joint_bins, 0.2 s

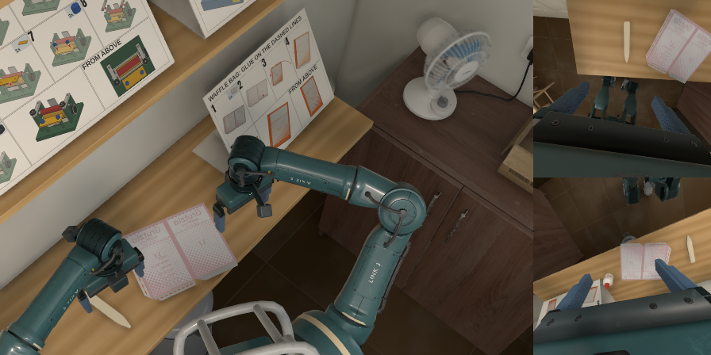R joints -18 135 37 103 -46 91 -145, 389 -280 298, 0 0 -100, 0 100 0, 110. L joints 124 17 -95 87 -58 97 -109, 416 27 282, 0 0 -100, 0 -100 0, 110. Torso joints 361. Base. Camera -140 223 1551, 38 -40 -84, -65 -76 7

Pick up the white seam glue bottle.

128 129 128 128 128 128 129 255 128 129 128 129 128 128 128 255 128 136 109 119
